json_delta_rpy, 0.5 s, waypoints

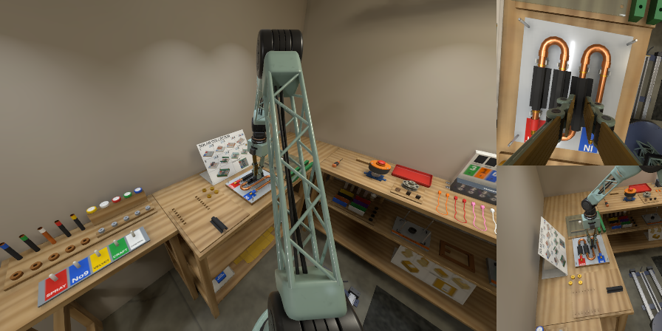R 654 -552 105, -1 2 -100, -100 -1 1, 19. Base. Camera 43 147 759, 60 -60 -53, -71 -71 0

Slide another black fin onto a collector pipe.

{"arm": {"position": {"x": 0.0, "y": -2.8, "z": -12.0}, "rotation": {"roll": -0.9, "pitch": -0.3, "yaw": -1.6}, "grip": 0.00}}
